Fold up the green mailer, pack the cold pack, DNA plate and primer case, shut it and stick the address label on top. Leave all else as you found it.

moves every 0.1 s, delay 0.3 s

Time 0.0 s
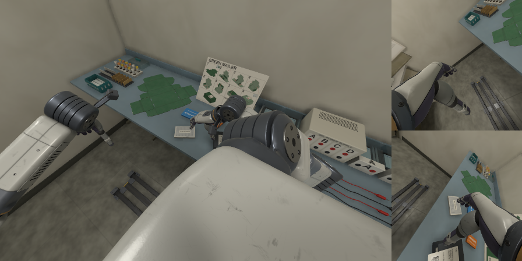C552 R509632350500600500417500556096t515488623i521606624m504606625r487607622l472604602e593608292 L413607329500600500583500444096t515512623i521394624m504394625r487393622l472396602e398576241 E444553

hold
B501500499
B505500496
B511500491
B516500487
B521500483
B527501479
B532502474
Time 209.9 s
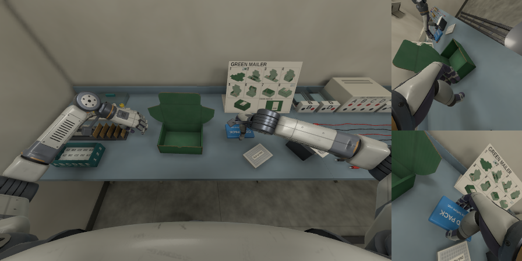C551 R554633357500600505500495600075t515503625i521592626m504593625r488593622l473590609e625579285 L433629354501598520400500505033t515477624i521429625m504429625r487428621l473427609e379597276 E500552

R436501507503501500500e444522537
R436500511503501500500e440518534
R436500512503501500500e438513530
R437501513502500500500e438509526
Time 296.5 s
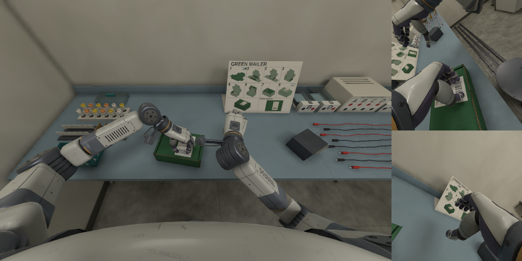C551 R537614349516582555522442579070t515504624i521589626m504589626r487590621l473591608e583631262 L486637332500599488400500502032t515477624i521429625m504430625r487428622l473426609e396598296 E500552

hold
L499502500
L499496500m500498502
L499489500
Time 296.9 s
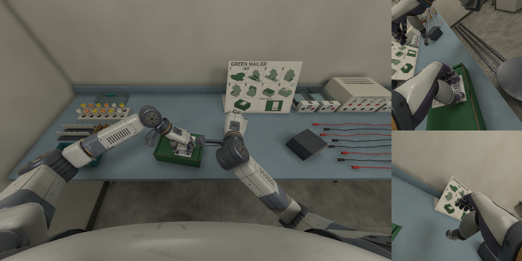C551 R537614349516582555522442579070t515504624i521589626m504589626r487590621l473591608e583631263 L487639332500599488400500502033t515477624i521429625m504430624r488429622l473426609e396599295 E500552

L500482500
L498477500t500506500i500494500m500494499r500494500l500494500
L489470502t500518500i500482500m500483499r500487501l500483500
L478467504t501522500i500478500m500482500r500479500l500480498
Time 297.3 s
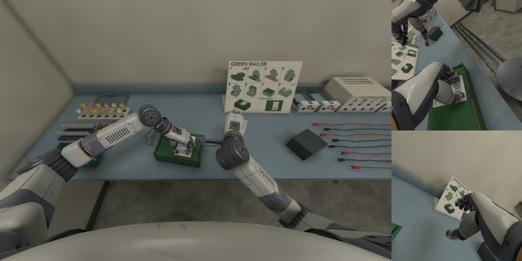C551 R537615349516582555522443579070t515504624i521589626m504589626r487590621l473591608e583631262 L486637332500599488400500502034t515477624i521429625m504429626r488429622l473426609e396598295 E500552

L465471507m500484500r500482499
L456479508r500489499l500494498
L452483509t500503500
L451484509e476481483
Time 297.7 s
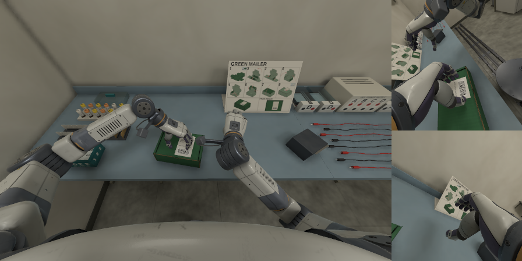C551 R537614349516582555522442579070t515504624i521589626m504589626r487590621l473591608e583631262 L482626333500599488400500501063t515492625i521413625m504414626r487416623l473410609e392593296 E500552

L451485509e478481483
L451485509
L452485508
L455485508
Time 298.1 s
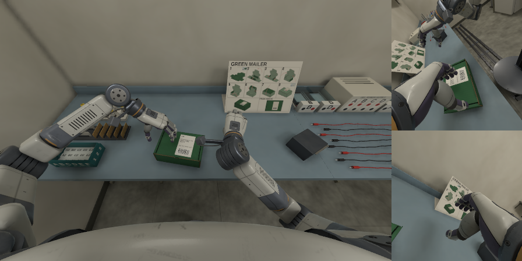C551 R537614349516582555522442579070t515504624i521589626m504589626r487590621l473591608e584631262 L466619336500599488400500502079t515500624i521406625m504406626r487405622l473405607e382586290 E500552

L471491506
hold
hold
L501500500
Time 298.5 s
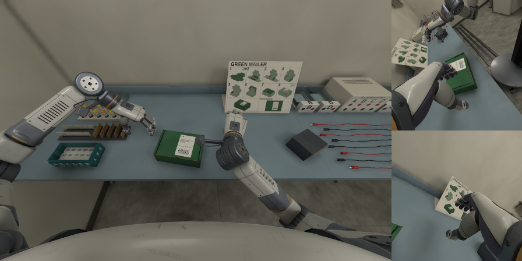C551 R537615349516582555522442579070t515504624i521589626m504589626r487590621l473591608e584631262 L443612340500599488400500502080t515501625i521406625m504406625r487405622l473404607e375580284 E500552

hold
hold
hold
hold
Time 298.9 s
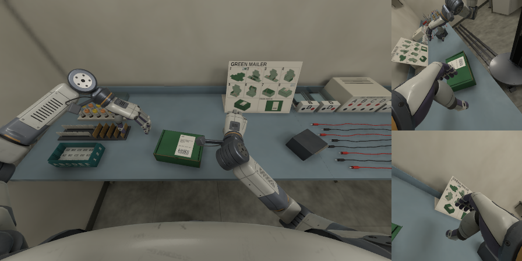C551 R537615349516582555522443579070t515504624i521589626m504589626r487590621l473591608e583631262 L440611341500599488400500502080t515501625i521406625m504406625r487405622l473404607e374579283 E500552

hold
hold
hold
hold
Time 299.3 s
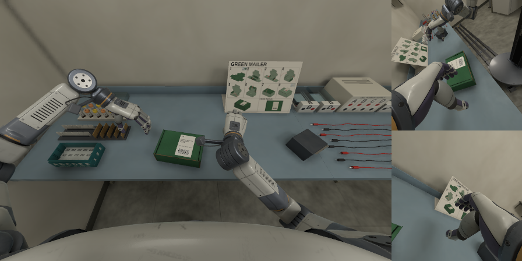C551 R537615349516582555522442579070t515504624i521589626m504589626r487590621l473591608e584631262 L440611341500599488400500502080t515501625i521406625m504406625r487405622l473404607e374579283 E500552

hold
hold
hold
hold
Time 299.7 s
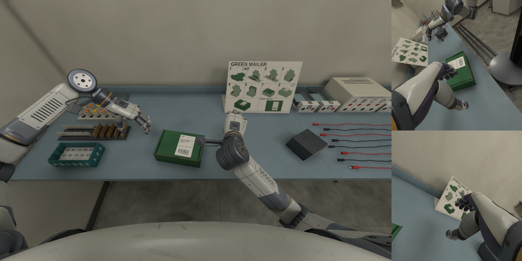C551 R537615349516582555522442579070t515504624i521589626m504589626r487590621l473591608e583631262 L440611341500599488400500502080t515501625i521406625m504406625r487405622l473404607e374579283 E500552

done
